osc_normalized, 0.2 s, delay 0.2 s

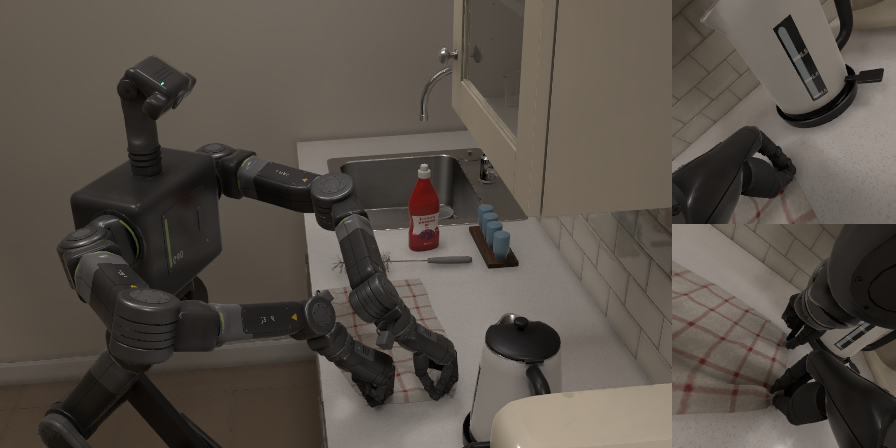R 529 -117 925, 0 5 -100, 94 34 2, 0, tips 17 40 124, 27 52 126, 5 43 123, -10 42 56, -22 42 51. L 630 -62 926, 5 -3 -100, -94 -34 -3, 0, tips 15 -43 124, 23 -47 124, 7 -53 126, -10 -43 56, -22 -41 51. Base. Camera 965 -1214 1875, -37 82 -45, 92 39 -4

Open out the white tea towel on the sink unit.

[-0.028, -0.009, 0.000, 0.000, 0.000, 0.000, -0.12, 0.003, -0.045, -0.003, -0.014, 0.050, -0.016, -0.003, 0.043, -0.011, 0.000, -0.002, 0.010, 0.000, 0.000, 0.001, 0.026, 0.010, -0.002, 0.000, 0.000, 0.000, -0.16, 0.001, 0.082, -0.011, -0.008, -0.029, -0.010, -0.005, -0.044, -0.005, 0.000, 0.000, 0.000, 0.000, 0.002, 0.009, 0.000, 0.000, 0.000]
